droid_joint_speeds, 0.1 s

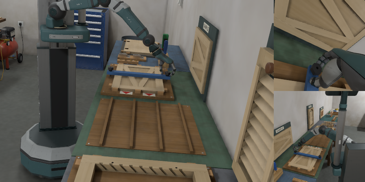R joints -58 65 67 5 11, 437 640 55, -5 14 -99, 66 75 7, 45, tips 15 16 124, 24 77 125, 6 77 125. Torso joints 692. Base. Camera 2093 -125 643, -88 31 -37, 30 95 8

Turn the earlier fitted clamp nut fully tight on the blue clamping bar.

[-0.04, 0.02, -0.09, 0.11, -0.62, 0.53, 0.000, 0.000, 0.000, 0.000, 0.000, 0.000, 0.000, 0.000, 0.000, 0.000, 0.000, 0.000, 0.00]
